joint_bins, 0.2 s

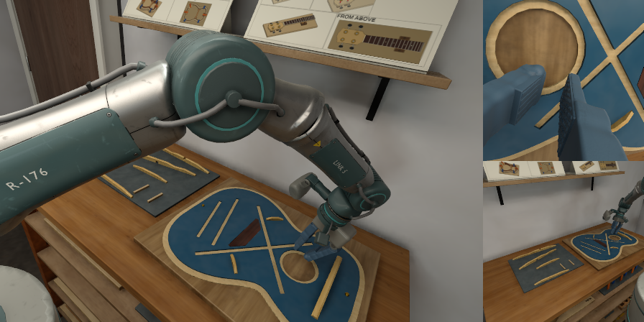R joints 37 56 69 18 63 -31, 601 -344 67, 7 29 -95, 25 92 30, 19. Torso joints 273. Base. Camera 88 -383 548, 79 39 -47, 51 -85 14

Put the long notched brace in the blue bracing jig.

115 119 148 135 110 154 54 128 128 128 128
